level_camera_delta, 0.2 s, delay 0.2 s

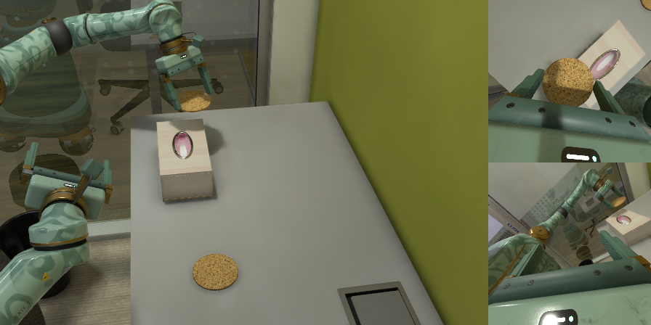R -288 581 725, -19 7 98, 90 41 14, 110. L -120 742 1188, 33 89 -31, -72 2 -69, 95. Camera 900, 1 63 78, 100 -1 0

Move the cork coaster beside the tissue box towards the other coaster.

R500500500500500500500 L495492395499489499491
